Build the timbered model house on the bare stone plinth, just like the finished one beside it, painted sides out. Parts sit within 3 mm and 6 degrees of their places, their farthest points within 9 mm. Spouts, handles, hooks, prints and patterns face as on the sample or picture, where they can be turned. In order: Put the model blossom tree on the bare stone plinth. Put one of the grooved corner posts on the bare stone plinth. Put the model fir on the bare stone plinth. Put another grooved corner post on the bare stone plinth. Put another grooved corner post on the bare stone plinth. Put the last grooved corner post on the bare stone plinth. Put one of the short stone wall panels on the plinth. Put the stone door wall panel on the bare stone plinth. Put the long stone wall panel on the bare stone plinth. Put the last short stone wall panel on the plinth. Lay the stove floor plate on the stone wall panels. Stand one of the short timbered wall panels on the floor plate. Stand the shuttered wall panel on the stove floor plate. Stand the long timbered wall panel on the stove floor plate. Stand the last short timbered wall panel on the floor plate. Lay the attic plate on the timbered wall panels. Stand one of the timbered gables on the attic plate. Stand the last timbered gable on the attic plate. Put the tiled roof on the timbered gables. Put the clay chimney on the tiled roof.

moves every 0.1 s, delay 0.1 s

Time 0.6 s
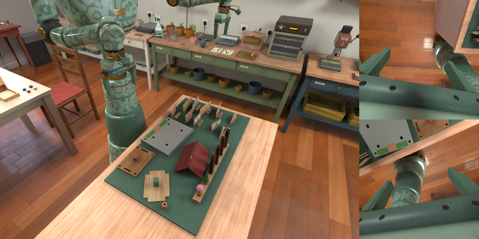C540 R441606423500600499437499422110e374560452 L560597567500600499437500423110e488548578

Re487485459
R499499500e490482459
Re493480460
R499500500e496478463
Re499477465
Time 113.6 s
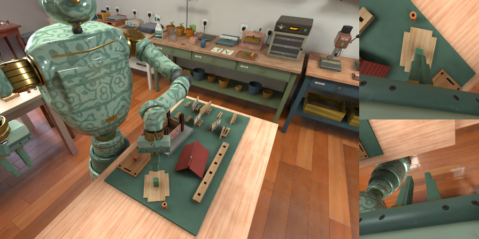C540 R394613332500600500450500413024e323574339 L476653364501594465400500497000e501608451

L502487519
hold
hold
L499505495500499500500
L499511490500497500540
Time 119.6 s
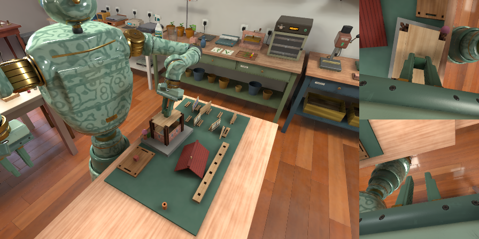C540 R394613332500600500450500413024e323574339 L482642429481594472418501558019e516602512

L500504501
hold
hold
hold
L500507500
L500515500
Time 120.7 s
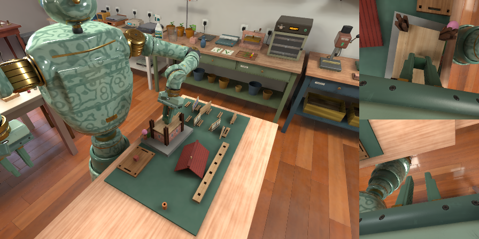C540 R394613332500600500450500413024e323574339 L483653429481594472418501558019e514607513

L499507500
hold
L500500501500500500520
hold
L500500500
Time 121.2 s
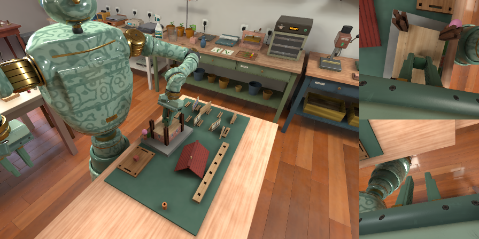C540 R394613332500600500450500413024e323574339 L482656429481594472418501558036e513609514

hold
L500498500
L500489500
L501480500500499500500
L507473501501492500500
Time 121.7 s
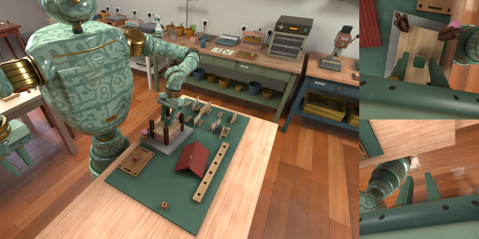C540 R394613332500600500450500413024e323574339 L483652429481594472418501558039e514608513

L513471502502483499500
L519478504503475499500
L524486505504469499500
L525492505504467499500
L525494505504467499484
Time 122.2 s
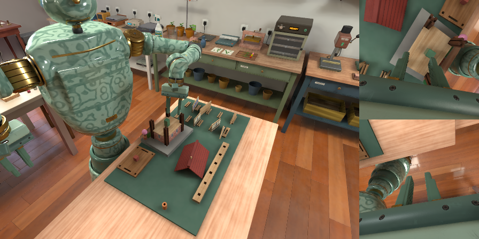C540 R394613332500600500450500413024e323574339 L492641430495596471402500519039e516599515

L525497505504467500500
L525499506504467500500
L524501506504467501500
L524501506504467501500
L523502507503467502500
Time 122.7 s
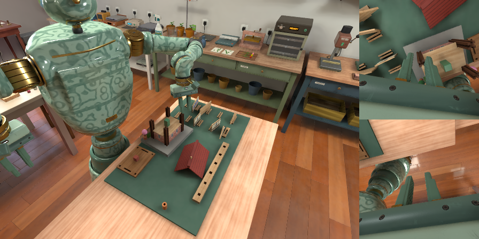C540 R394613332500600500450500413024e323574339 L504640433508597479407500463023e516595515

L522502507503468502500
L523503507503468502500
L522506506502467503500
L522508506502467503500
L522510506502467503500
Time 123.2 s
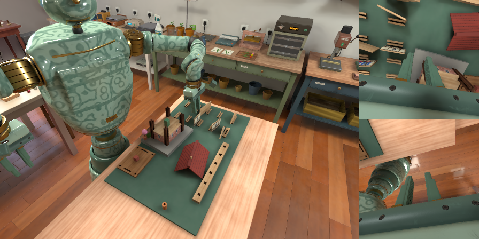C540 R394613332500600500450500413024e323574339 L518643437512599493452500412023e517592513

L522511506501467503500
L521512506500468503500
L521513506500468503500
L521514505500467503500
L521513505499468503500
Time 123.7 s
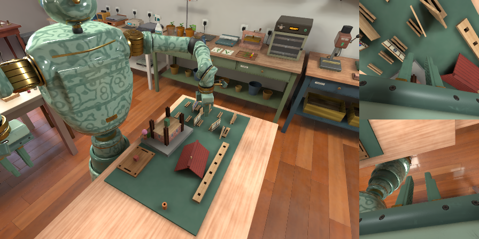C540 R394613332500600500450500413024e323574339 L529649440508600500507500400023e517592512

L521514505498468503500
L520514505498469503500
L519515504498471502500
L514516503498479501500
L508515502499487501500
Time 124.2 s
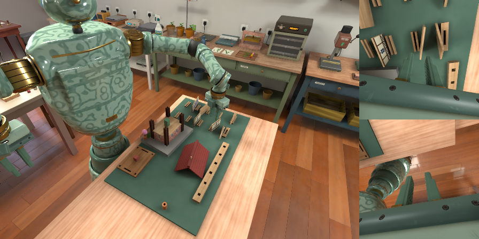C540 R394613332500600500450500413024e323574339 L541657442501600500563500422023e517595510

L503509501
hold
hold
hold
L500507500
L500514500
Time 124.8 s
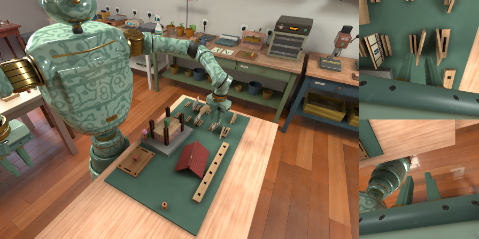C540 R394613332500600500450500413024e323574339 L543661443500600500571500430023e517596510

L499516501
L500514501
L500509501
L500502500499500500476
hold
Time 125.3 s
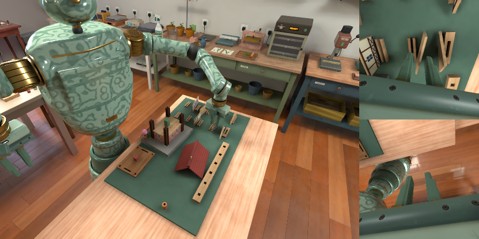C540 R394613332500600500450500413024e323574339 L543669443500600500571500430023e517599509

hold
hold
L499499500
L499492500
L499483500
L494475499500503500500
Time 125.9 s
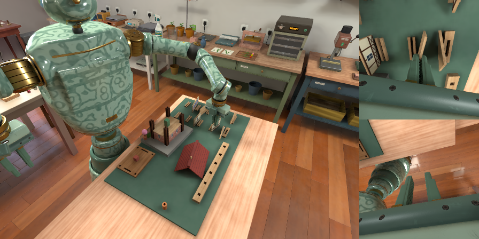C540 R394613332500600500450500413024e323574339 L543667443500600499571499430003e517599510

L487470496500507500500
L477466492500513500500
L468465490501518500500
L464465489501520500500
L463465488500521501500
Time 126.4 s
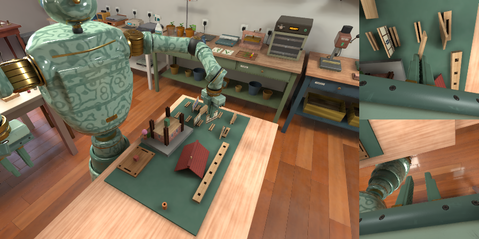C540 R394613332500600500450500413024e323574339 L534651440501600499557499418003e518592511

L461466487500522501500
L460469487501523501500
L457474486501525500500
L455480484500526500500
L453487484500526501500e502497474
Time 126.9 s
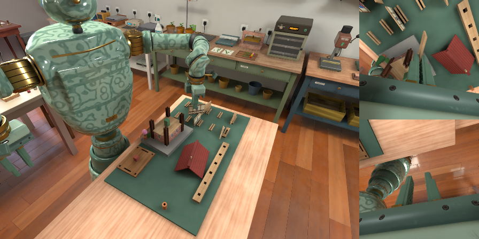C540 R394613332500600500450500413024e323574339 L515635433500600499522499403003e519585505

L451493484500527501500e501501470
L450497484500529501500e499502465
L451499484500528501500e497502462
L455502486500525500500e496504464
L461504488500522500500
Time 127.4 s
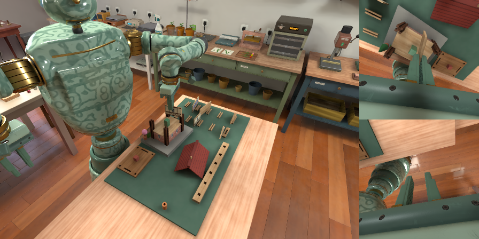C540 R394613332500600500450500413024e323574339 L486630423500600500466500406003e519585487

L472507491500516501500
L483510495500510501500
L492507498
hold
hold
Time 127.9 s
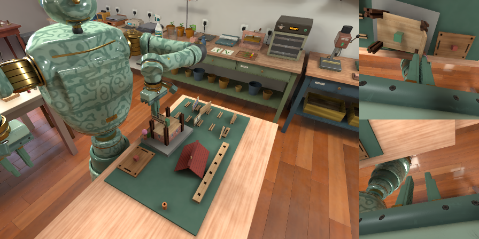C540 R394613332500600500450500413024e323574339 L472634419500600500442500418003e517588475

hold
L500500500
L500503500
L500505500
L500504500
L500504500501500500500
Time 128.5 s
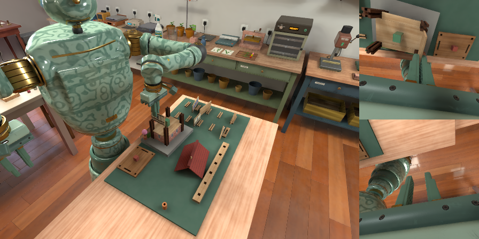C540 R394613332500600500450500413024e323574339 L472635419500600500443500418003e517589475

L500505501
L500505501
L499504500
L499504500
L500505500
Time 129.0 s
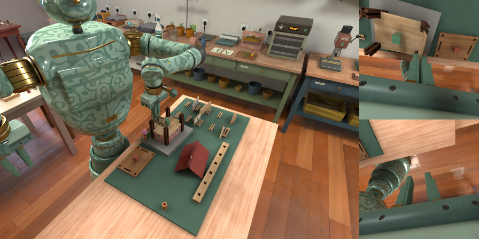C540 R394613332500600500450500413024e323574339 L472637419500600501443501418003e517591475

hold
L500501501
hold
hold
hold
L500506500
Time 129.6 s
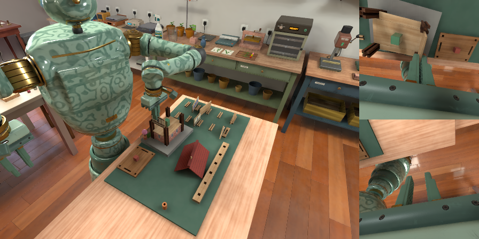C540 R394613332500600500450500413024e323574339 L472639419500600501443501418003e517592475

L500514500e499515502
L500518501
L499518501
L499514500
L500509500
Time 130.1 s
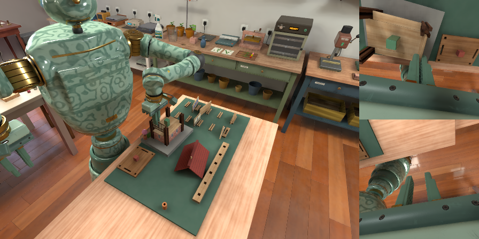C540 R394613332500600500450500413024e323574339 L472647419500600501443501418003e516598476

L500507501
L500506501
L500504500
L500501500500500501521
hold
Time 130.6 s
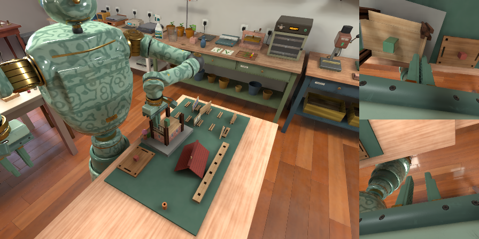C540 R394613332500600500450500413024e323574339 L472650419500600501442501418003e515601477

hold
hold
L499498501
L500490501
L501480502500501500500
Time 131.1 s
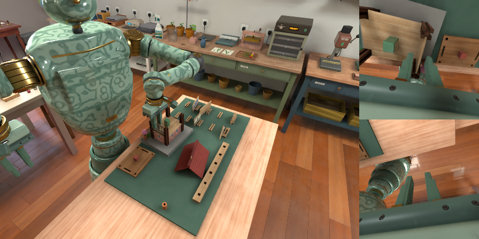C540 R394613332500600500450500413024e323574339 L472650419499600501442500418024e515601477

L508476512500506500500e505485512
L516478524500512499500e508489528
L523487535500518500500e507497543
L528496543500522500500e504504556
L531502546500523500500
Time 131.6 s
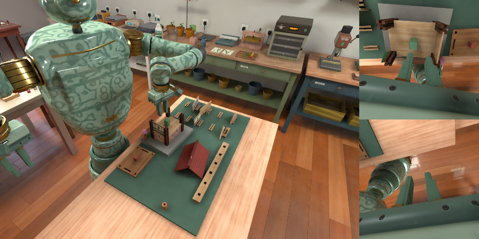C540 R394613332500600500450500413024e323574339 L480640431499600500427500432024e518595488

L531504546500524500500
L531504546500524499500
L530505546501523499500
L530508546501523499500
L529511545500523500500
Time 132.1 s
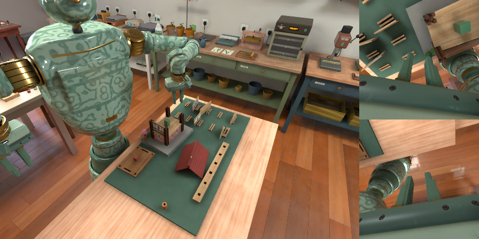C540 R394613332500600500450500413024e323574339 L497642455500600500405500470024e514596523

L529514545500523500500
L529517544500522499500
L528519542500522499500
L528519542500523500500
L526520540500521500500
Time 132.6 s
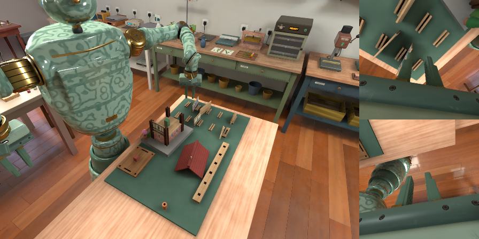C540 R394613332500600500450500413024e323574339 L513652479500600499401500512024e499584548

L523521536500519500500
L516519525500514499500
L509516514500508499500
L504509506
hold
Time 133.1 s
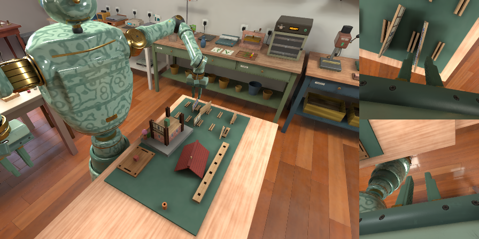C540 R394613332500600500450500413024e323574339 L522661493500600499407500537024e493577554

hold
hold
L500507500
L500515499
L500517499
L499515500
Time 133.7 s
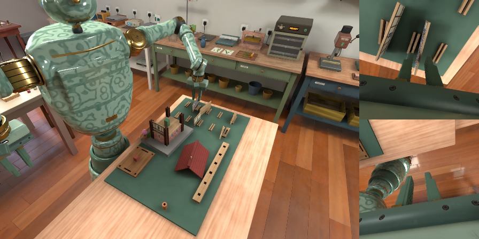C540 R394613332500600500450500413024e323574339 L522666493500600499407500537024e494579553

L499508500
L499502500500501500476
hold
hold
hold
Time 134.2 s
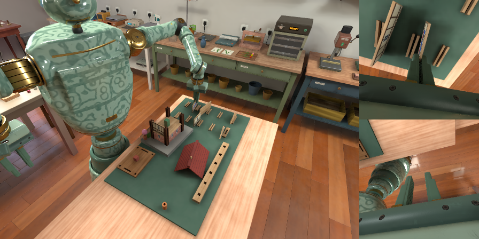C540 R394613332500600500450500413024e323574339 L522669493500600499407500538003e495580552

L500499501
L500492500
L500484499500501500500
L497478496500506500500
L493475492500513500500
L488478486500522500500
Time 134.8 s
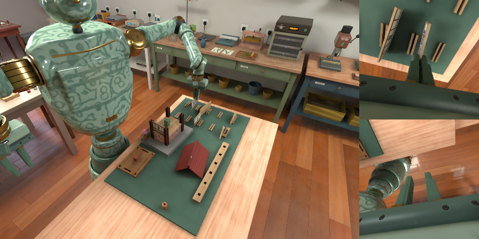C540 R394613332500600500450500413024e323574339 L521662492500600499410501544003e494578553

L485483482500529501500
L484485481500532501500
L484485480500532500500
L483486480500532500500
L483486480500532500500
